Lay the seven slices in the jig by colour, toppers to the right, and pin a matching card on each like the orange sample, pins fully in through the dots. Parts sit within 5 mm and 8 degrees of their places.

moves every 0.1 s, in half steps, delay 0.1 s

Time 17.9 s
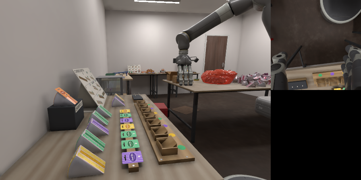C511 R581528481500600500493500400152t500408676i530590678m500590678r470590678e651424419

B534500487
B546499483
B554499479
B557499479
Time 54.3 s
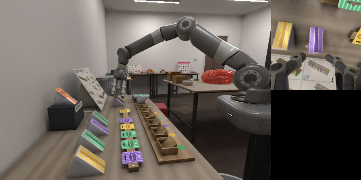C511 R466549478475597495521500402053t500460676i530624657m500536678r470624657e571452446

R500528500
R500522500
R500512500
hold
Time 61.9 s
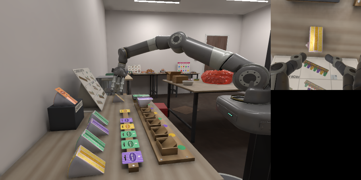C511 R463546506474597497512500401051t500462676i530623659m500536678r470622659e565468456

R498526500
R498536500500498500500
R500536500
R500530500
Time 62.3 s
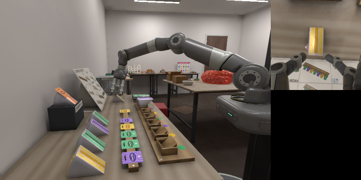C511 R463551506475597497513500401052t500461676i530623659m500537678r470622659e564470457

R500520500
R500510500
hold
R500500500
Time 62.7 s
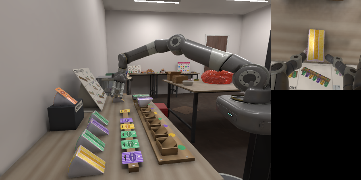C511 R463556506475597497513500401052t500461676i530623659m500537678r470622659e564471457

hold
Rt500504500i500502498m500496500r500502498
hold
Rt500504500m500496500
Rt500505500m500496500r500503497
Rt500499500m500500501
Rt500502499i500501498m500496499r500502498
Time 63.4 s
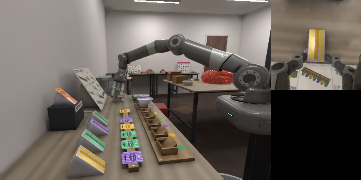C511 R463556506474597497513500401044t500465676i530622659m500533678r470621660e564471457

R502496500t500503499i500498502m500494498r500499501
R501474498501500496500t500504499i500496503m500494498r500497503
R504448491502500491500i500496503m500495499r500496503
R513432470502500485500i500496503r500496503
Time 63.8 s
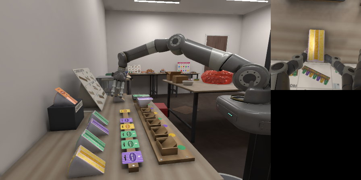C511 R463552505476597497513500401043t500465675i530618663m500532677r470618663e564471457

R527428452501500479500i500494504r500496503
R537438433503500477500i500494504r500495503
R545452421504500474500
R551464413502500475500i500495503r500496502
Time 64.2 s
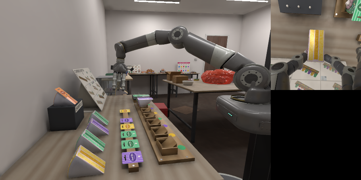C511 R470538494490600499513500401042t500466675i530611667m500531677r470612667e563463449

R552474411502500475500t500504500i500495503r500495503
R554482409502500473500
R553486407502500473500
R552488409502500473500
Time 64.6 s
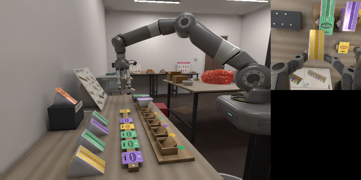C511 R482532474508600501513500401041t500467676i530607670m500531677r470607670e566450437

R554490409502500473500i500499501m500495499r500498501
R554492409504502474500
R554494409504502474500
R554500409502500473500
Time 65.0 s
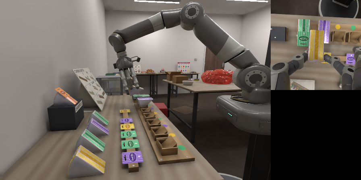C511 R494530454526597504512501401040t500467676i530606671m500531677r470605671e569443426

R552510409502500473500
R547526416502500475500
R540538428501500477500
R526542455500500484500
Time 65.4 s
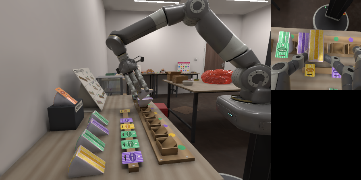C511 R504532437541591506513501401039t500467676i530606671m500530677r470605671e569440418

R513538478501500487500
R506526492
R500514498499500496500
hold
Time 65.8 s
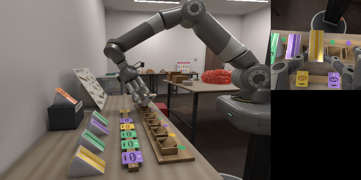C511 R508540431549587507513500401039t500467676i530606671m500530677r470605671e565443416

Rt500504499m500495499
hold
hold
R500514500
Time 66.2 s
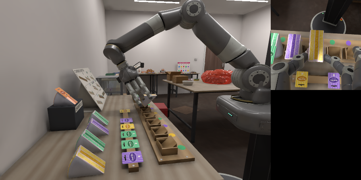C511 R508541431550586506513500401038t500468676i530606671m500530677r470605671e564444416

R502528500
R502536500
R500536500
R500530500
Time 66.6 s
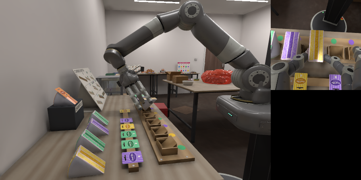C511 R508547430550586506513500401038t500468675i530606671m500530677r470605671e563445417

R500522500
R500510500
hold
hold
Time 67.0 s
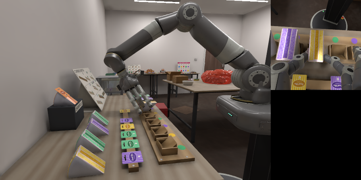C511 R508551430550586506513500401038t500468675i530606671m500529677r470605671e561447417

Rt500502500m500497500
Rt500501500m500499500
Rt500499500m500501500
Rt500498500m500502500
Rt500496500m500503500
Rt500495500m500504500
Rt500495500i500509494m500505500r500509494
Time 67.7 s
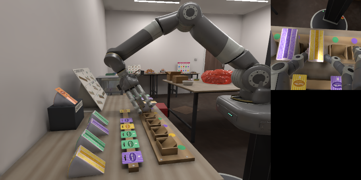C511 R508551430550586506513500401042t500466676i530606671m500532678r470605671e561447418

Ri500514490r500513491
Ri500514490r500515489
Ri500510492
R500496500t500499500i500506495r500507495
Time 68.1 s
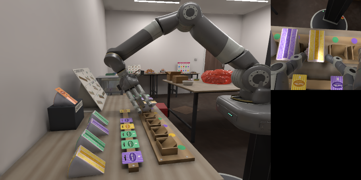C511 R508551430550586506513500401051t500462676i530618663m500536678r470617663e561447418

R500474500500500502500i500503497r500504497
R493450496500502508500i500504496r500502498
R463448484497502519500r500501499
R431460472493504529500i500504496
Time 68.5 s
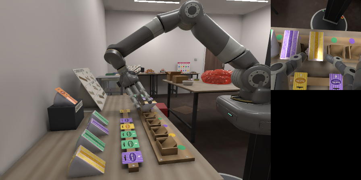C511 R507545430548588506512500401052t500461676i530622660m500537678r470623658e564444417

R413478464492504535500i500503497
R408492459491504537500
R406502459491506537500
R404508460491506539500i500503497
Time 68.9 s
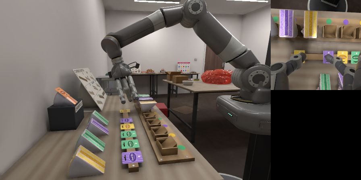C511 R489540422525597500510497401052t500461676i530621661m500537678r470625657e566443416

R404512460491504539500
R406512459491504539500
R408516461491504539500i500503497
R417516463493504537500
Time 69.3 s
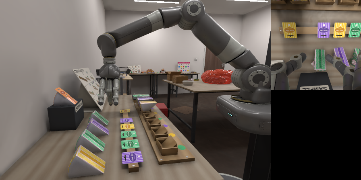C511 R467542413498600493507493400052t500461676i530619662m500537678r470625657e563445416

R436514473495504528500i500503497
R456512480495502520500i500506494
R475510490497500513500
R491508496498500509500
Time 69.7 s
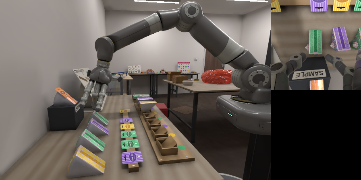C511 R452545407478597489506490401052t500461676i530618663m500537678r470625657e561447417

hold
hold
hold
hold
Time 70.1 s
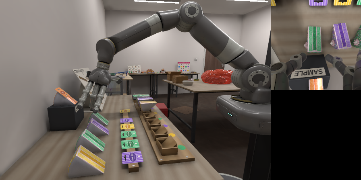C511 R451546406475596489506490401052t500461676i530619662m500537678r470625657e562447417

R498514500
R498528500
R498536500
R500534500
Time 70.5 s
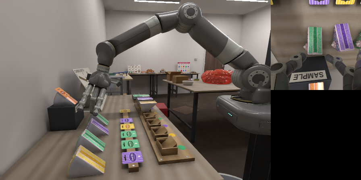C511 R450549406475596488507490401052t500461676i530619662m500537678r470625657e561448417

R500528500
R500522500
R500512500
hold
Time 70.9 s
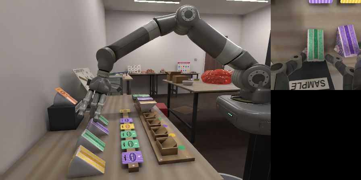C511 R450556406475596488506490401052t500461676i530619662m500537678r470625657e559450418

hold
Rm500495500
hold
hold
Rm500496500
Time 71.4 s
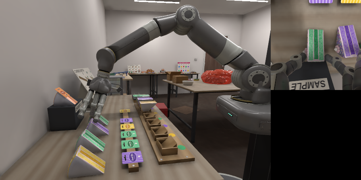C511 R450556406475596489506490401050t500461676i530619662m500534678r470625657e559450418

Rm500495500
Rt500502500m500498500r500499501
Rt500505500i500502498m500496499r500494505
Ri500499500r500493506
R509494502501500496500t500505499i500498502m500495498r500492506
R523478503502498489500i500499501m500494499r500492506
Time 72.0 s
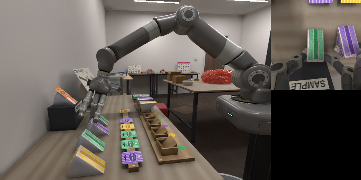C511 R450556406475596489507490401045t500462676i530617663m500531678r470621660e559450418

R544468504502498483500t500504499r500492506
R569466506504498472500i500500499r500492505
R585468504506496466500i500499500m500495499r500493504
R590470505506496464500i500499501m500495499r500495503
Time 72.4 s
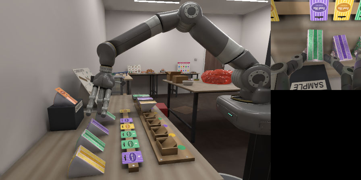C511 R461550407487599490507491401042t500464676i530614666m500529678r470611668e562446417

R592472506505496462500i500494504
R594474506507496461500t500504500i500495503
R594474504507496461500i500500499
R596476505505496462500
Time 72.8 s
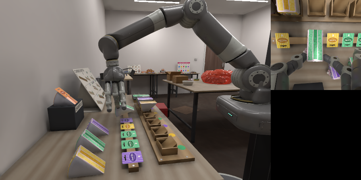C511 R481544409514599494508493401041t500464676i530607671m500529678r470606671e565442414

R593482508505496462500
R590488505506496464500t500504499i500507495m500494499
R573494503505496468500
R552504502504498476500
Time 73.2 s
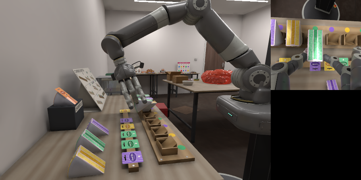C511 R502539410539592499509495401040t500465676i530608670m500528678r470606671e568440412

R530510503502500485500
R515510501502500491500
R504504501501500496500
R500502500
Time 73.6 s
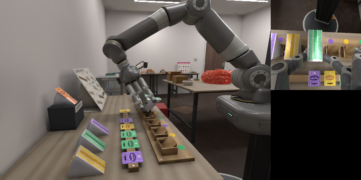C511 R510540410549587501510496401039t500465676i530609669m500528678r470606671e567441412

R500500500500500498500
hold
hold
R502514500
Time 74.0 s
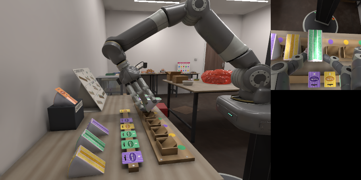C511 R510541410550586501510495401039t500465676i530609669m500527678r470606671e566441412

R501530498
R500536498500502500500
R500536498t500505499
R500530500
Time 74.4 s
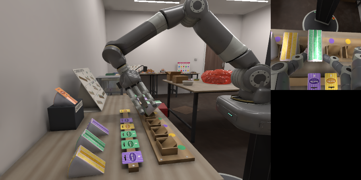C511 R510546410551586501509496401038t500465676i530609669m500527678r470606671e564443412

R500522500
R500512500
hold
hold
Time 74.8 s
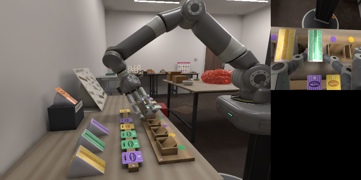C511 R510551410551586500509496400038t500466676i530609669m500527678r470606671e562445413

Rt500503499i500503498m500496499
Rt500501500i500501499m500499500
Rt500499500i500501500m500501500
Rt500497500m500502500
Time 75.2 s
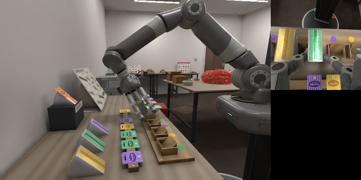C511 R510551410550586500509496400038t500466675i530610669m500527678r470606671e563445413

Rt500496500i500499501m500503500
Rt500495500m500504500
Rt500494500i500507495m500507500r500509494
Rt500496500i500508494m500506500r500514491
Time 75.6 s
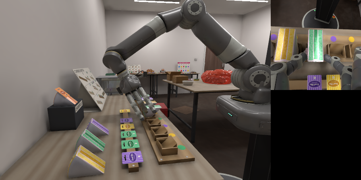C511 R510551410550586500509495400046t500462676i530610669m500531678r470606671e563445413

Rt500499500i500508494r500514490
Ri500507494m500502500r500510492
R500496500i500507494
R500474500499500502500r500505496
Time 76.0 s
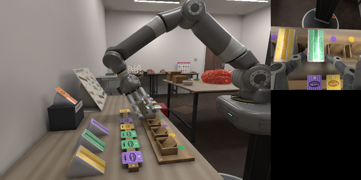C511 R510551410550586500509495400053t500460675i530619662m500536678r470619662e563445413

R493450496498500507500t500501500i500505496
R467446481497498519500i500504496r500504496
R436458464495496530500i500502498
R417476455492496535500
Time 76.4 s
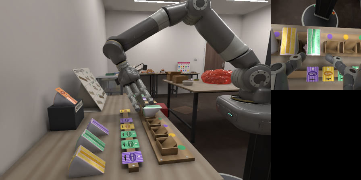C511 R505542407541591499510494401053t500460675i530624658m500537678r470624658e567441412

R410492454490496535500
R408504453491496537500
R408508451491496537500
R410510450491496539500
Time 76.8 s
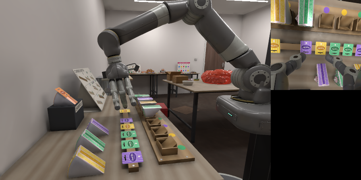C511 R485540396516598494515491402053t500461675i530624657m500537678r470625657e567440410

R410514452491496539500
R412514454491496537500
R420514458490496535500
R439514468493498529500
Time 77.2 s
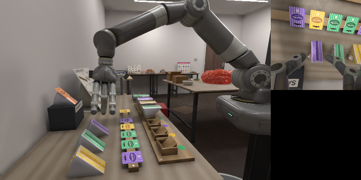C511 R464543386490599488521490403053t500461675i530624657m500537678r470625657e564443410

R460514479495498522500
R476510487497498513500
R491506496498500507500
R498504499
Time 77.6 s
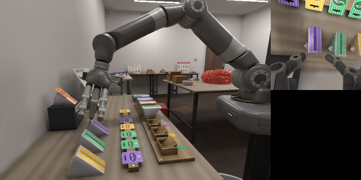C511 R456545382478596485523490403053t500461675i530624657m500537678r470625657e562444410

hold
hold
hold
R500514500
R498528499
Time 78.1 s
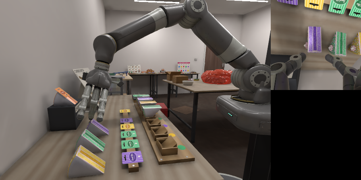C511 R456546382477596484523490403053t500461675i530624657m500537678r470625657e562444410

R498536499500498500500
R500534500
R500528502
R500520502
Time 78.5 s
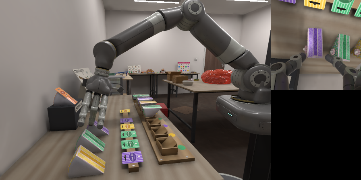C511 R456553381477596484524490403053t500461675i530624657m500537678r470625657e560447410

R500512500
hold
hold
Rt500499500m500496500
Rm500495500
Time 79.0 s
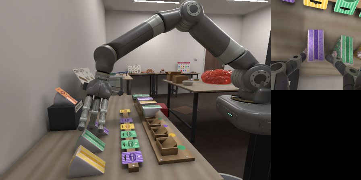C511 R456556381477596484524490403053t500461675i530624657m500537678r470625657e559448411

hold
Rm500495500
Rm500495500
Rm500499500
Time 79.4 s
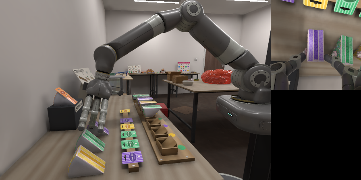C511 R456556381477596484524490403049t500460675i530624657m500532678r470625657e559448411

Rt500504500i500497503m500496499r500496503
Ri500493506r500493506
R502498501t500505500i500493506m500495499r500492506
R515484502502500493500i500494505m500495499r500493506
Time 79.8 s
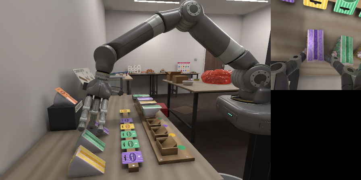C511 R456556381477596484524490403046t500461676i530622660m500530678r470621660e559448411

R532472505505502486500t500504500i500494505m500494499r500493505
R555466507505502478500t500504499r500493505
R575468511507502469500i500498502r500492505
R586470514508504465500t500504499m500495499r500493504
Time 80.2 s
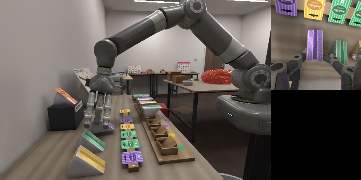C511 R461552382484598486522490403043t500463676i530615665m500529678r470613666e562445409

R590470513509504463500
R590472513509504461500
R590474513509504461500
R592476513509504463500
